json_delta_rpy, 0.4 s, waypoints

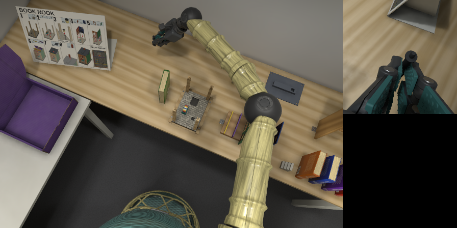R 910 222 207, -11 60 -79, 98 19 1, 7. Base. Camera 251 -23 1332, 28 8 -96, 27 -96 0

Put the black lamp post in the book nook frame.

{"arm": {"position": {"x": -117.4, "y": -96.6, "z": 22.2}, "rotation": {"roll": 0.8, "pitch": 0.3, "yaw": 4.9}, "grip": 0.01}, "base": {"forward": -0.1, "left": 0.0, "turn_left": 0.0}}
